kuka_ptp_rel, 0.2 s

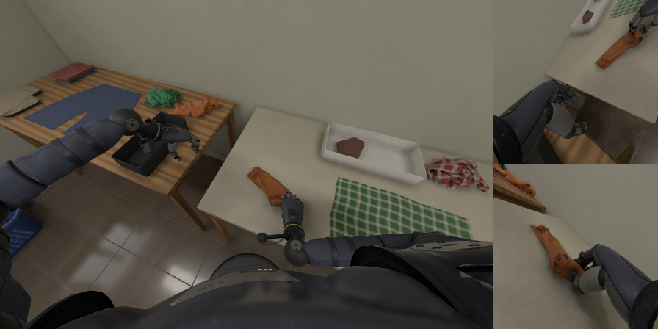R joints 10 47 -83 121 -51 -90 105, 351 -195 822, 48 -13 -87, 84 -22 50, 3, tips 17 46 120, 22 64 125, 4 63 125, -13 60 122, -28 62 110. L joints 67 51 -75 98 89 -54 -22, 543 160 976, 0 0 -100, -45 89 0, 50, tips 15 -14 125, 21 -79 125, 4 -79 125, -13 -80 122, -27 -82 109. Torso joints 767. Base. Head -8 55. Camera 121 -10 1468, 57 -8 -82, -14 -99 0

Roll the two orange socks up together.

R: PTP_REL {A1 -0.65, A2 -0.66, A3 -0.65, A4 -1.76, A5 -3.80, A6 -0.64, A7 1.49}
R: GRIP(0.0)
R: SET_ring({ring_x 0.0, ring_y -1.3, ring_z 0.1})
R: SET_little({little_x 0.0, little_y -0.9, little_z 0.0})
